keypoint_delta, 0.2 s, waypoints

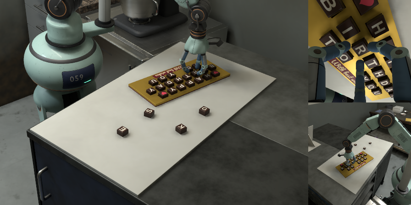R 191 996 1696, 1 100 3, -40 3 -92, 38, tips 0 -27 147, 21 13 146, -24 15 147. Base. Camera 1962, 2 56 83, 100 -3 0

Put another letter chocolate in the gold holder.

R500493500498500496502500504t500501500i501500500m501499500 B500500500
